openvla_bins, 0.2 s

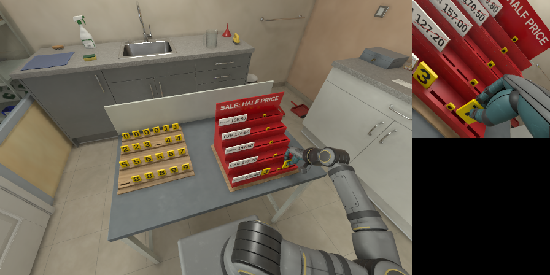R 368 108 744, -3 63 78, -28 -75 60, 3, tips 13 30 104, 18 45 106, 4 45 105. Base. Head -17 46. Camera 700, 0 -70 -72

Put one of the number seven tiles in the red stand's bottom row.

128 130 132 130 127 129 0 128 128 128 128 128 128 128 128 128 128 128 128 128 128
